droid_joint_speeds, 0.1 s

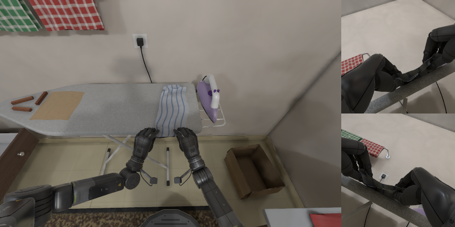R joints -3 1 -19 76 -9 43 9, 467 -28 896, 89 42 -21, 19 9 98, 0, tips 16 42 124, 22 52 126, 2 46 125, -12 47 122, -27 49 109. L joints 27 31 -83 78 -108 -67 149, 465 68 895, 89 -41 -21, -19 9 -98, 0, tips 15 -40 125, 22 -51 126, 3 -47 125, -13 -47 121, -27 -48 110. Torso joints 385. Base. Head 0 49. Camera 68 1 1480, 66 0 -75, 0 -100 0

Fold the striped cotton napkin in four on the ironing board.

[0.00, 0.00, 0.00, -0.02, 0.00, 0.02, 0.00, 1.00, 0.000, 0.000, 0.000, 0.000, 0.000, 0.000, 0.000, 0.000, 0.000, 0.000, 0.000, 0.000, 0.000, 0.000, 0.000, -0.01, -0.01, -0.01, -0.02, -0.01, -0.02, 0.01, 1.00, 0.000, 0.000, 0.000, 0.000, 0.000, 0.000, 0.000, 0.000, 0.000, 0.000, 0.000, 0.000, 0.000, 0.000, 0.000, 0.000, 0.000, 0.000, 0.00, 0.00, 0.00]
